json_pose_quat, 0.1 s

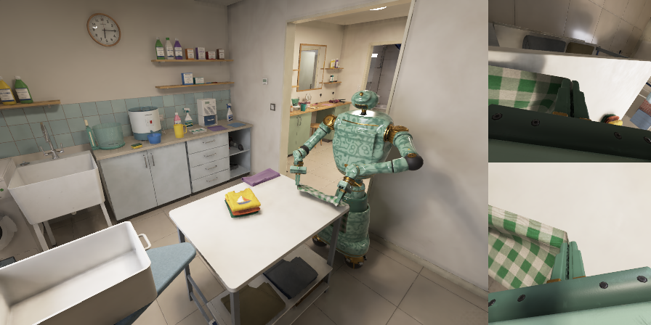R 583 -129 875, 43 36 -83, 65 -76 1, 2. L 570 174 876, 57 -1 -82, 82 0 57, 2. Base. Camera 1722 728 1637, -57 -72 -40, -78 62 -2
{"right": {"position": [0.583, -0.129, 0.875], "rotation": [0.096, -0.898, -0.330, -0.276], "gripper": 0.002}, "left": {"position": [0.570, 0.174, 0.876], "rotation": [0.217, 0.677, 0.672, 0.209], "gripper": 0.002}, "base": [0.000, 0.000, 0.000]}

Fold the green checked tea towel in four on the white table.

{"right": {"position": [0.614, -0.130, 0.874], "rotation": [0.091, -0.901, -0.305, -0.293], "gripper": 0.000}, "left": {"position": [0.601, 0.174, 0.876], "rotation": [0.227, 0.674, 0.669, 0.217]}}
